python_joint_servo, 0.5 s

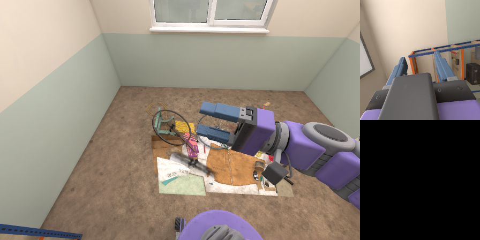R joints 51 -6 28 36 37 28 -14, 264 112 643, 26 97 0, 0 0 -100, 63. Torso joints 211. Base. Head 5 48. Camera 50 148 878, 66 6 -74, 9 -100 0
arm.servo_j([0.890, -0.103, 0.484, 0.620, 0.654, 0.489, -0.245])
arm.gripper.move(0.063)
torso.move(0.211)
base.move(0.000, 0.000, 0.000)
head.move(0.087, 0.839)

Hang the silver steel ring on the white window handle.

arm.servo_j([0.892, -0.102, 0.484, 0.620, 0.654, 0.490, -0.245])
base.move(-0.078, -0.141, -0.165)
